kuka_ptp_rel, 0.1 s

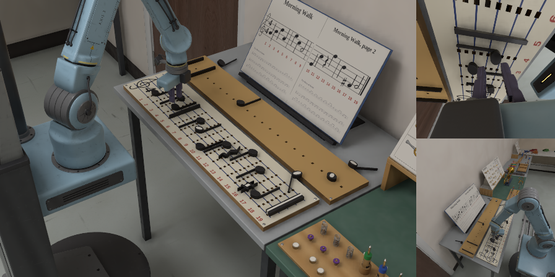R joints -20 26 -14 132 8 27 56, 421 57 44, -1 0 -100, -93 -38 1, 25. Torso joints 434. Base. Camera -312 -1283 1038, 42 67 -61, 84 -54 -1

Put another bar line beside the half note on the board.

PTP_REL {A1 0.03, A2 0.94, A3 1.51, A4 -3.40, A5 -2.70, A6 2.61, A7 -3.84}
GRIP(14.0)
